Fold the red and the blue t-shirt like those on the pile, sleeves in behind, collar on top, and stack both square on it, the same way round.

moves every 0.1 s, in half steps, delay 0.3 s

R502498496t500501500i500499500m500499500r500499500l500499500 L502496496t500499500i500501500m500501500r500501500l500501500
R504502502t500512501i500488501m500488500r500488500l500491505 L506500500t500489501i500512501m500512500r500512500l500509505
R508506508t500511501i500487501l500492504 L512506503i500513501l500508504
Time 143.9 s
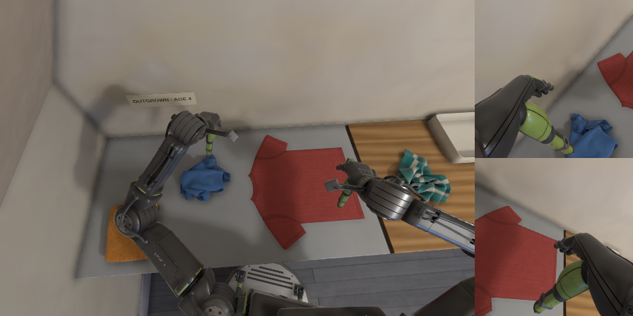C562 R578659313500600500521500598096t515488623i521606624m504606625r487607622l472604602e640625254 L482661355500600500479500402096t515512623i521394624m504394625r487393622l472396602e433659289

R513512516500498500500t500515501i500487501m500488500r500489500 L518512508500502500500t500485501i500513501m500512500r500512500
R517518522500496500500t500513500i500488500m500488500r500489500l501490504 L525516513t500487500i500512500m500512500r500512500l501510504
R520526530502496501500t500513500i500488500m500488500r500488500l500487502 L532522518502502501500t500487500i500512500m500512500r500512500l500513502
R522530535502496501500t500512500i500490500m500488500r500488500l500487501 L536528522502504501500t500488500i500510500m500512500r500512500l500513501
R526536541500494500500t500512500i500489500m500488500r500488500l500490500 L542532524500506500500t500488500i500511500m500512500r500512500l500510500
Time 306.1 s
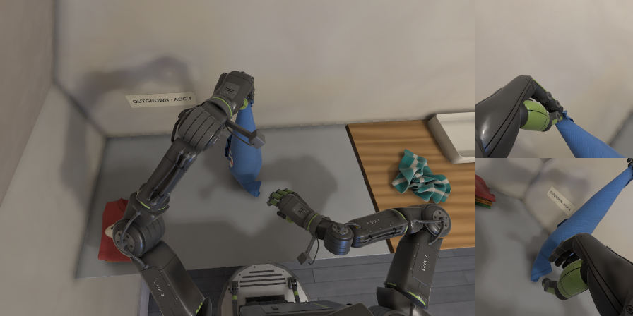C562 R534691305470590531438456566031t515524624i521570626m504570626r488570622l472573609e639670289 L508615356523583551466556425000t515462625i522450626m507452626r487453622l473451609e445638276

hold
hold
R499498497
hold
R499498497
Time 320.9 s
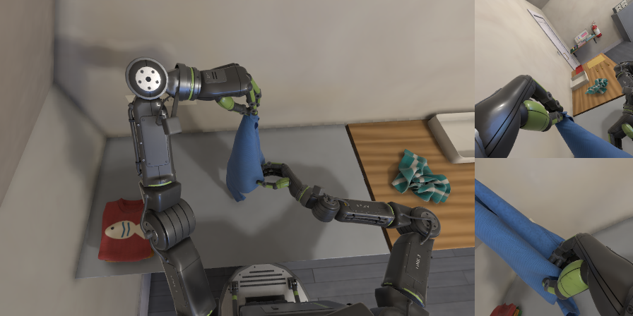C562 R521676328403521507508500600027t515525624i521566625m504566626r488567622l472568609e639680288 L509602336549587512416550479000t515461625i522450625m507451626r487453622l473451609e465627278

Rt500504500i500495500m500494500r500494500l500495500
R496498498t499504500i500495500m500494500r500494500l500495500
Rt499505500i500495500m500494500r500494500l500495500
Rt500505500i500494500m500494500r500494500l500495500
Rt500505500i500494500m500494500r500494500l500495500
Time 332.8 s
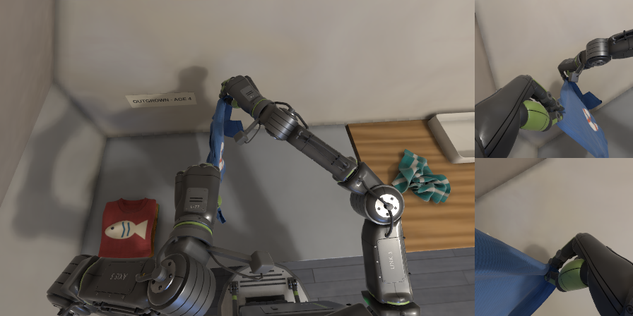C562 R492631374456572554456430557000t515536625i522550626m507549627r488547621l472549609e584635293 L489613298501586550499550414000t516461625i523450626m507452626r487453622l473451609e427629250

L503496497
hold
hold
hold
hold
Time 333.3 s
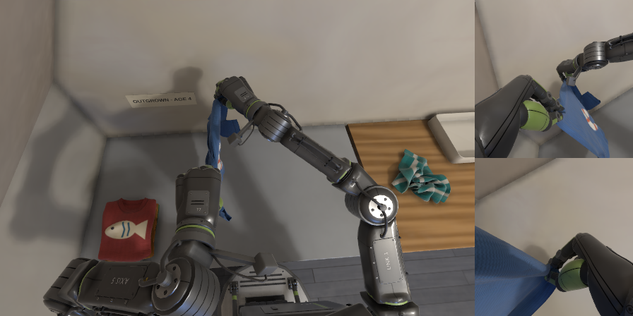C562 R489631374456571555456429555000t515536625i522550626m507549627r488547621l472549609e581635292 L489613297500586550501550414000t516461625i523450626m507452626r487453622l473451609e427628248

hold
hold
hold
hold
hold
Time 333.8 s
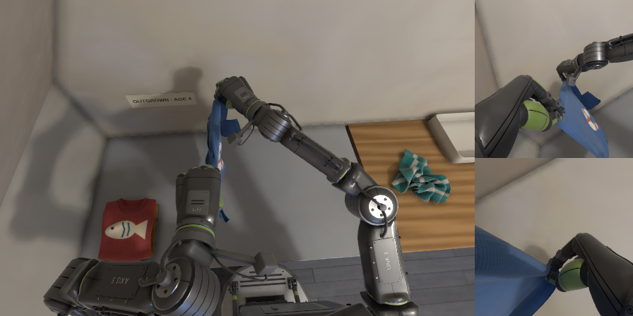C562 R489631374456571555456429555000t515536625i522550626m507549627r488547621l472549609e581635292 L489613297500586550501550414000t516461625i523450626m507452626r487453622l473451609e427628248

hold
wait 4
R502506496 L503502497
R498516495 L504508495497500501500
R497528492500500500500e507516509 L504516495
R496534490e508520512 L504520495
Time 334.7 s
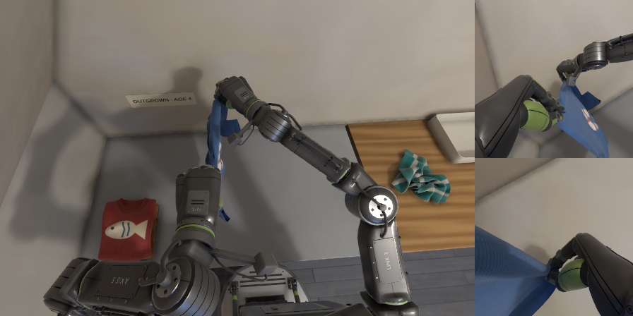C562 R489631374456571555456429555000t515536625i522550626m507549627r488547621l472549609e581635292 L489613297500586550501550414000t516461625i523450626m507452626r487453622l473451609e427628248

R496540490498498499500 L504524495498500499500
R496546488 L507528494496500500500
R501550487 L509532495496500500500
R505552489498498499500 L513536495496500500500
R513550490497498497500 L522538494496500500500
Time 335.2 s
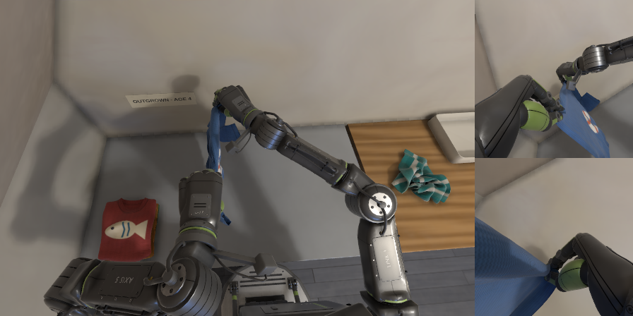C562 R487638372456571555456429555000t515536625i522550626m507549627r488547621l472549609e583639294 L489618297499587549500549413000t516461625i523450626m507452626r487453622l473451609e426630248

R525548493497498497500 L535538495494500500500
R544542494495498496500e545510506 L554538496494502500500
R560538497495498496500e555506503 L569536496493504501500
R568534498495496496500e562508502 L578536496493504501500
R569536501495496496500e561510499 L581536499494502500500e547464522
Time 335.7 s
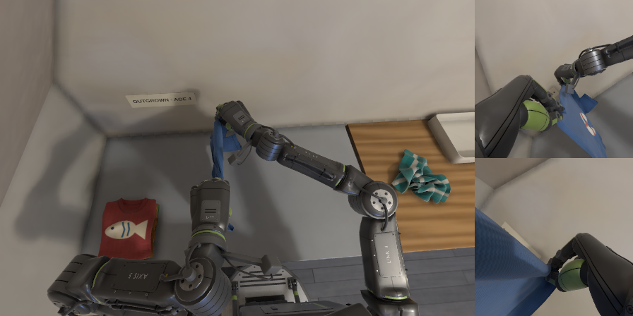C562 R489652370456573553453431556000t515536625i522550626m507549627r488547621l472549609e589645297 L494629296500589545500545411000t516461625i523450626m507452626r487453622l473451609e426631250

R564536503493498495500 L575538501494504500500e545462512
R559538503493498495500 L566538502494504500500e542472518
R555538503493496495500 L564538503494504500500
R556540506493496495500 L565538505494506500500
R556538506493498495500 L564538507493506501500
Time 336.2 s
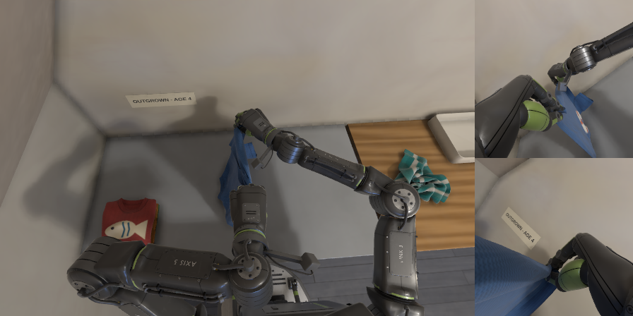C562 R503662370457576549450435557000t515536625i522550626m507549626r488547621l472549609e605647297 L511639296501591540498540409000t516461625i523449626m507452626r487453622l473451609e437623257

R556538506494498493500 L562538507494506500500
R554538505494498493500 L561540504494506500500
R552540504493498495500 L561542504494506500500
R550542506493498495500 L560544506493506501500
R551542508494498493500e524500490 L558544507493508501500
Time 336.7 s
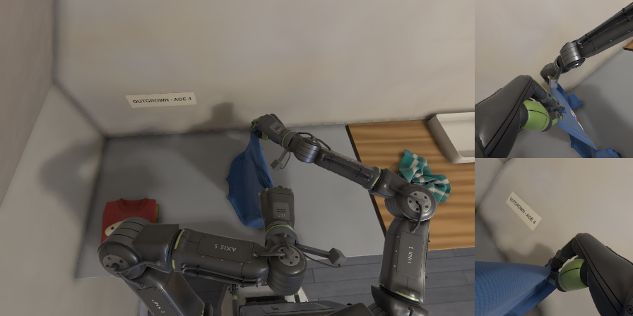C562 R519674371460581543445442559000t515536625i522550626m507549626r488547621l472549609e616649296 L530651298502594534493534406000t516461625i523449626m507452626r487453622l473451609e451620266

R549542507496496494500 L557544509494508500500e548510526
R547542507496496494500 L555546508492508499500
R547544507493498495500 L554548505491508501500
R545544506493498495500 L554548505493508501500
R542546504496498494500 L553548507493508501500
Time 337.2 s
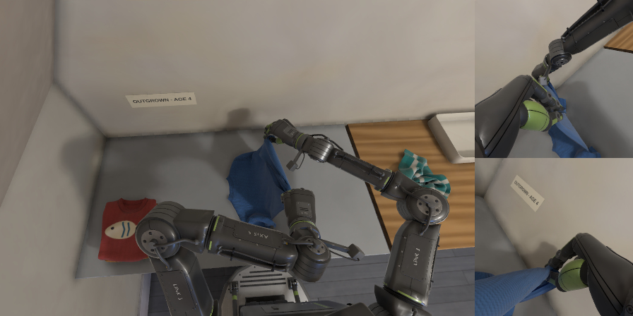C562 R531684373463585538441447561000t515536625i522550626m507549626r488547621l472549609e623650293 L545663299503596528487528405000t516461625i523449626m507452626r487453622l473451609e465622275

R540544504496498494500 L554550505493510501500
R540546504496498494500 L552550504493510501500
R540546504495498496500 L552550506494510500500
R538546503495498496500 L550552506492510499500
R538544503495496496500 L550552504493512501500
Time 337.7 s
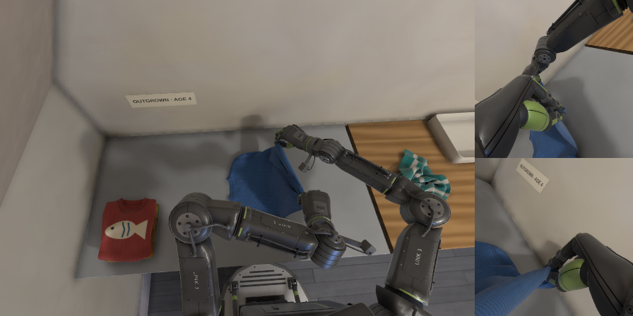C562 R545698375467589532436454562000t515536625i522550626m507549626r488547621l472549609e630658293 L561678302503598520479520404000t516461625i523450626m507452626r487453622l473451609e479628282

R534542501496496494500 L550552504493512501500
R533538503498498495500 L549552503493512501500
R530536502498500495500e505518498 L546554504493512501500
R527536503495500496500 L546556504493514501500e538558518
R525532502495500496500 L546556504493514501500e536582524
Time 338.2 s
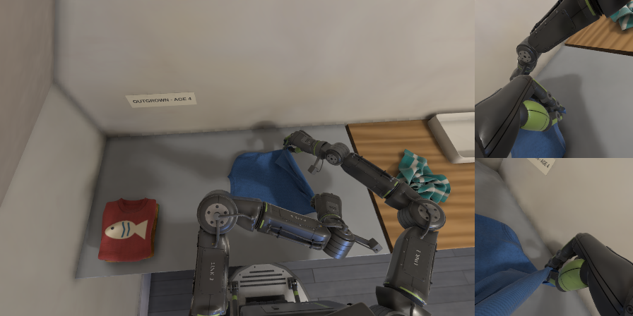C562 R556711376470592527433460562000t515536625i522550626m507549626r488547621l472549609e635669291 L575693303503599513469513406000t515461625i523450626m507452626r487453622l473451609e491637288

R523530501496500494500 L544556503492514503500e536578517
R523520501498500495500 L542554504494514504500e533564509
R520510500497500497500 L538548503495512502500e530564506
R520502500497500497500 L534542501496510500500e527558503
R517498501497500497500 L530536502496510500500e526556500
